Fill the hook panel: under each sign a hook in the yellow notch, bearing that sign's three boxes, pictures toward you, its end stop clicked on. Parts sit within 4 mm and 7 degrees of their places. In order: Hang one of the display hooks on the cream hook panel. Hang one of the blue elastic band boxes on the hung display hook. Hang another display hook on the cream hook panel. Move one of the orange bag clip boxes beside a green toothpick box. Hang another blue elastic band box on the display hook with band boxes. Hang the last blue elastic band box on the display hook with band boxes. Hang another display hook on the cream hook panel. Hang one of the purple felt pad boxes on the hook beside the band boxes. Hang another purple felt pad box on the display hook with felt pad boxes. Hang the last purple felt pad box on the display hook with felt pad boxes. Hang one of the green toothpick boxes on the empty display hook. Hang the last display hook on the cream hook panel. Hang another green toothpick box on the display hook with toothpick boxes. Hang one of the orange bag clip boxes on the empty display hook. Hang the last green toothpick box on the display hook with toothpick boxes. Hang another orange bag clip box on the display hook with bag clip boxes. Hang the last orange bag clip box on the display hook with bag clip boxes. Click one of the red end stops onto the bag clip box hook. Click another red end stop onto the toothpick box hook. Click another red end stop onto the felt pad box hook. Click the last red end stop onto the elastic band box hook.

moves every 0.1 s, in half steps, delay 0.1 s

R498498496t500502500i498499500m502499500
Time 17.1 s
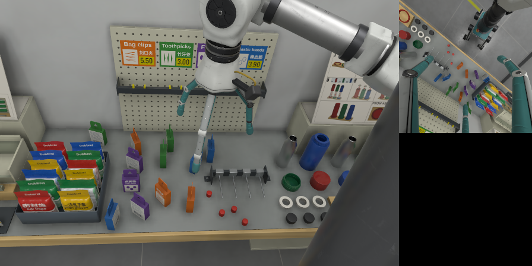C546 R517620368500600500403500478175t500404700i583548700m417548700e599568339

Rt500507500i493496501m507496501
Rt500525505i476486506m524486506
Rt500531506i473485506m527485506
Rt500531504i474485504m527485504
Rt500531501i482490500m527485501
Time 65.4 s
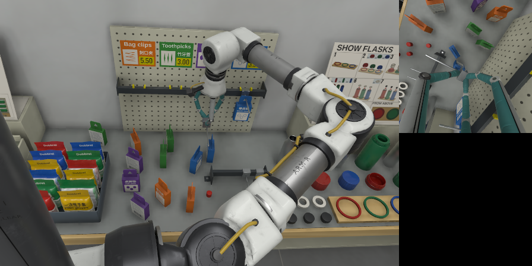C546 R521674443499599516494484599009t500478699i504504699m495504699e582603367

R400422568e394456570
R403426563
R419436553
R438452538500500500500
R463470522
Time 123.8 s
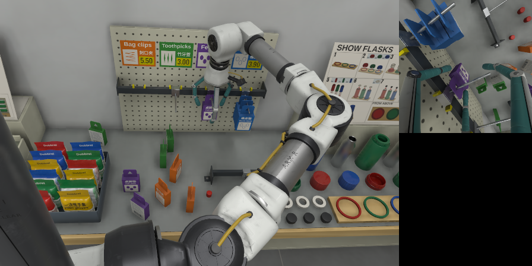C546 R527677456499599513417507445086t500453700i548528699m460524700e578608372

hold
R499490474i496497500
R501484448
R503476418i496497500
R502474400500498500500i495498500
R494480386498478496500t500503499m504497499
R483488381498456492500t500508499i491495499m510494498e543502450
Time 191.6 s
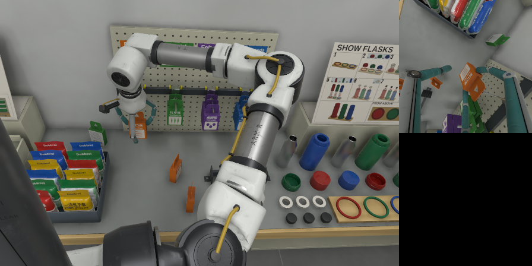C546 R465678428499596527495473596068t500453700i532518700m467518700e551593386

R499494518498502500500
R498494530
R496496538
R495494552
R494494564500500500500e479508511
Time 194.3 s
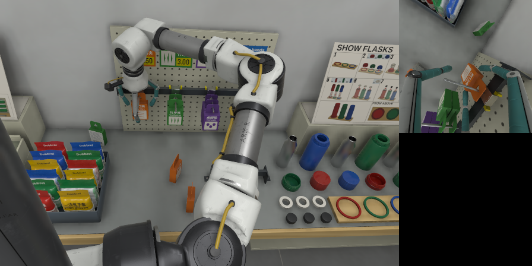C546 R464677449499597526496474597076t500456700i539522700m461522700e543596390

R505474404500502500500t500504500i495498500m505497500
R498476400498508502500t500505499i494497499m506497499e533478480
R491486406496518506500t500502500i498499500m502499500e521482485
R471500417497528510500
R454512428495536512500
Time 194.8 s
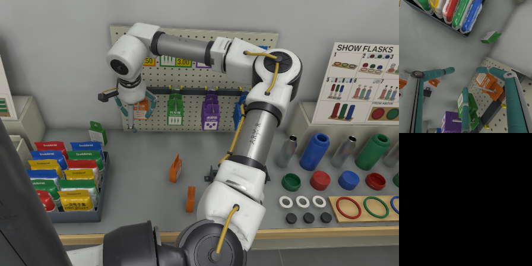C546 R464673430498597526502474597063t500462699i533519700m467519700e549592386

R433516448495546516500
R416518467493554518500
R399518484491564523500
R390522494491572525500e415510527
R388526510489578525500
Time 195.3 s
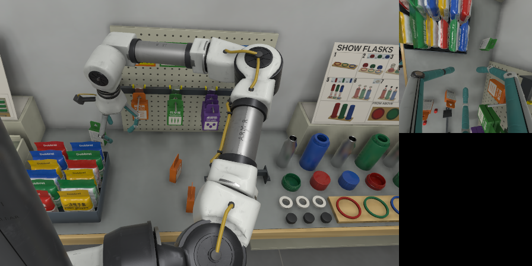C546 R448677422495597523541481589064t500461700i533519700m467519700e540592389

R395532530489580525500
R411538559487580525500
R431544584489576525500
R447544597489570523500
R461542598491560519500
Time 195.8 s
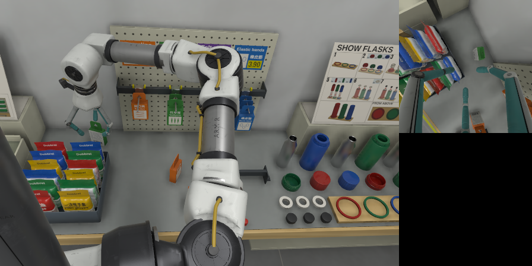C546 R428685432490598518585499553064t500461700i533519700m467519700e521598394

R473534582495544514500
R481524559499526510500
R490512531500512506500
hold
hold
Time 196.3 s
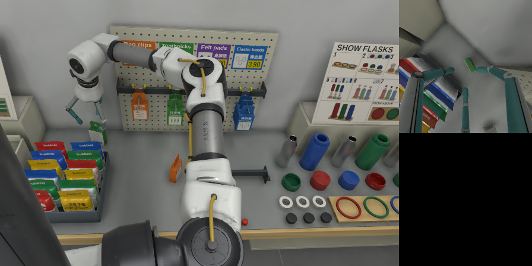C546 R423691447486598517595508529064t500461700i533519700m467519700e513607397

hold
Rt500494500i494496500m494503500
hold
Rt500494500m495503500
Rt500497500m497502500
Rt500498500
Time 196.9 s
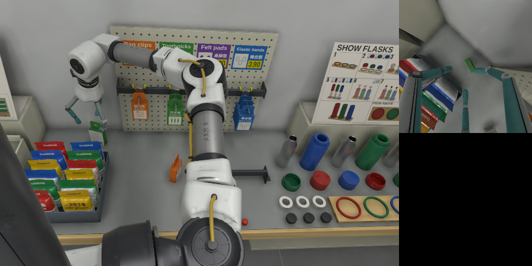C546 R423692447486597517595508529068t500455700i527516700m461522700e513607397

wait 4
R497500514
R496504532
R495508550
R493510558
R495508550
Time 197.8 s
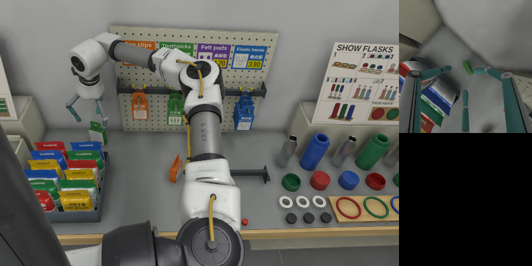C546 R423692451486598517595508529070t500453700i527516700m460523700e511609397

R496506536
R497502518
hold
R500498500
hold
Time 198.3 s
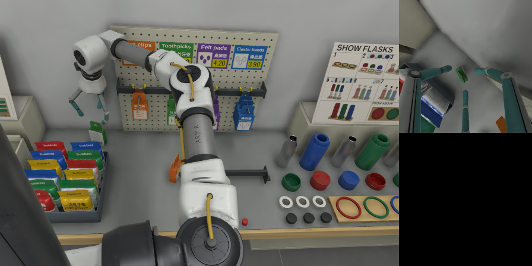C546 R422694459486597517595509529070t500453700i527516700m460523700e506612397

R500498498
hold
R500512498500504498500
R500538500500508498500
R502568500500510498500
R502592500e488544501
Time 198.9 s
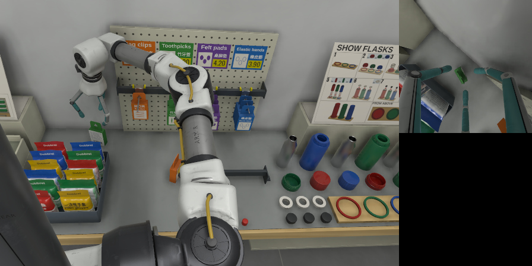C546 R423698460487598518596508527070t500453700i527516700m460523700e506613397

R500592500500504500500
R500580498
R498552498
R500528496
hold
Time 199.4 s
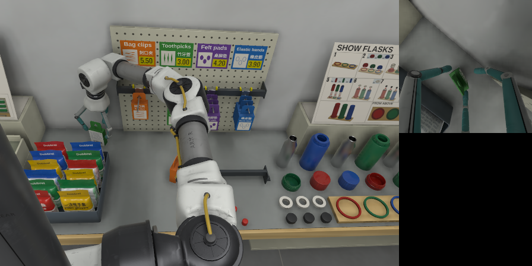C546 R423714460488598517597508524070t500453700i527516700m460523700e503621397

hold
hold
Rt500507500m507496500
hold
Rt500507500m507496500
Rm506496500
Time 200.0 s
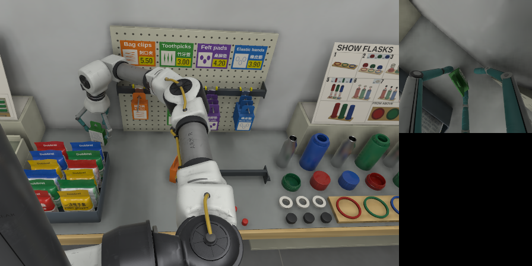C546 R423715460488598518597508524062t500459700i527516700m465520700e503622397

Rt500503500m506496500
Rt500503499m507495499
Rt500505499
hold
Rt500506499
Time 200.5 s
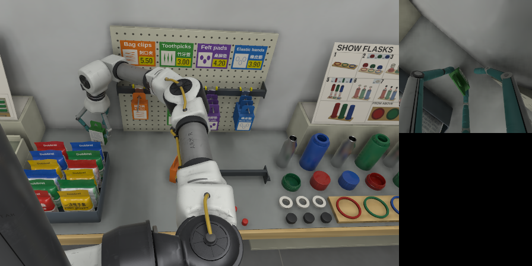C546 R423715460488598518597508524058t500461700i527516700m469519700e503622397

Rt500507499
hold
hold
R500470498
R500442498
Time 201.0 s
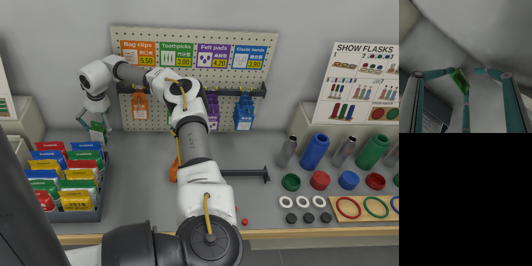C546 R423715460488598518597508524057t500463699i527516700m469520700e503622397

R498402498
R500380494500502500500
R500368492500506500500
R503368482496514500500
R510378463492530500500
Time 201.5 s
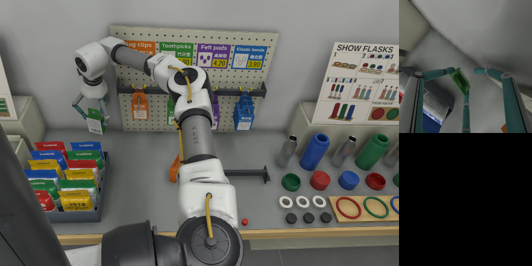C546 R423697460488598518597508523057t500463699i527516700m469520700e506612397

R517388441488548503500
R524400419486564503500
R529410404484576503500
R531420400484584501500e537434482
R533428404484588501500e533436480
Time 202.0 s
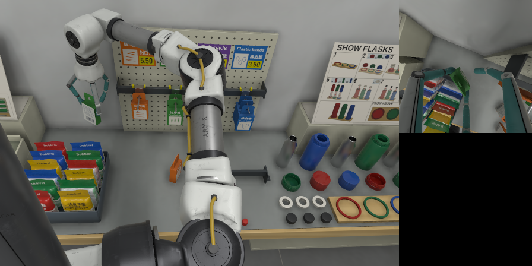C546 R427674447491599515599511488057t500463699i527516700m469520700e512597395

R539434412484588499500
R546438419486588499500
R558444431486588497500
R569452440488590495500
R580462456490590495500
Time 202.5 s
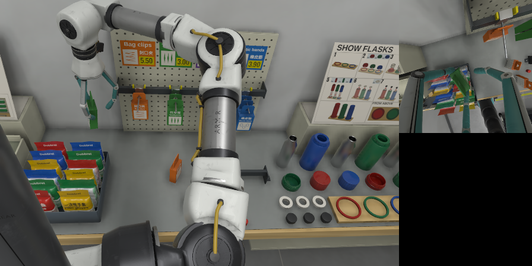C546 R437660429498600508571507430057t500463699i527516700m469521700e521585390

R588470467492588492500
R595480483492588492500
R598488493493588490500e559486481
R602496500493588488500e557486479
R602500504495588488500
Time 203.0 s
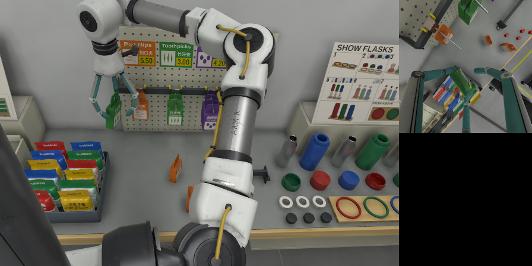C546 R456654422505600501514500401057t500463699i527516700m469520700e534579386

R607510508497588486500
R607524512499588486500
R607544518501588484500
R603564522501586484500
R592582525501578484500
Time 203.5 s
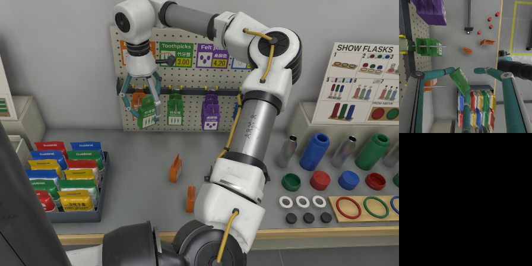C546 R479658424512599493451500413057t500463699i527516700m469520700e546579382

R578590526503568484500e529554512
R553578521503550488500
R533558512503532490500
R514530505502516496500
R504512500
